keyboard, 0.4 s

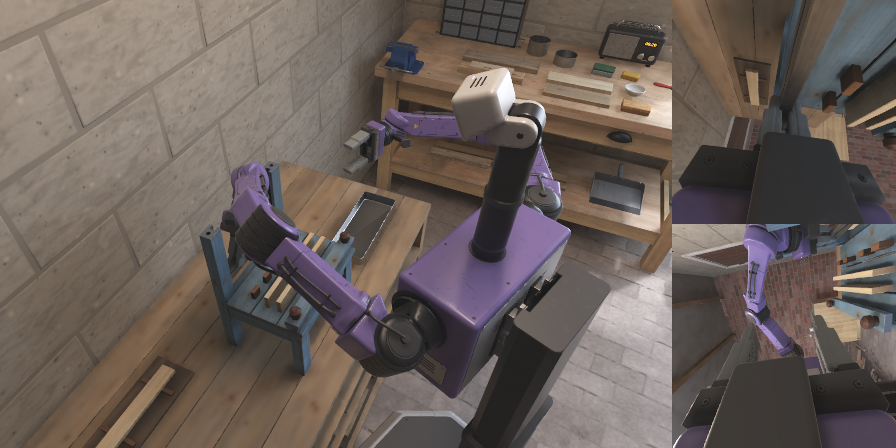R 37 786 1077, -64 0 -77, 0 100 0, 66. L -250 936 848, -21 87 -45, 90 0 -43, 11. Base. Camera 1196, 0 69 72, 100 0 0

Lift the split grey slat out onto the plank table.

L> r32 x11
